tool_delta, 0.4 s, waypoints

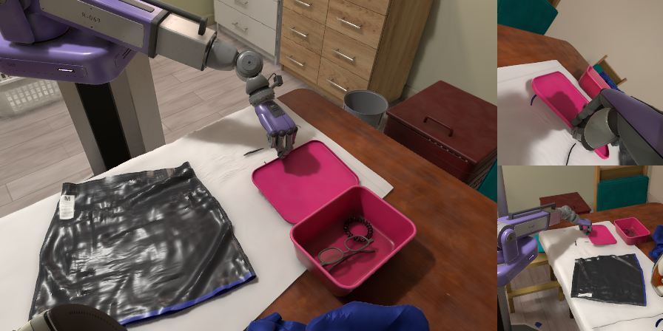R 87 643 714, 2 98 -20, 63 -17 -76, 0, tips 15 40 122, 23 54 121, 7 53 124, -8 30 70, -17 31 63. Camera 695, 0 69 72, 100 0 0

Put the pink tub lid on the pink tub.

R491523417558503494500t501506498i500499500m499496498r500500498l501500501
